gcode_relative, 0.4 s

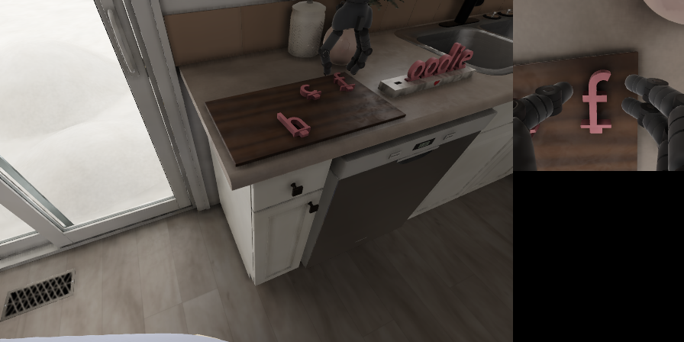R 950 70 52, 0 0 -100, 57 -82 0, 62, tips 0 -43 177, 15 41 178, -15 41 178. Base. Head 22 47. Camera 131 28 402, 63 26 -73, 37 -93 0

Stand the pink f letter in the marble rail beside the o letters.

G91 G1 X-1.0 Y-1.0 Z-0.2 A0.0 B0.0 C0.0 S59.3
M100 (thumb) 0.0 4.2 0.0
M100 (index) 0.0 -4.9 -0.1
M100 (middle) 0.0 -4.0 0.0
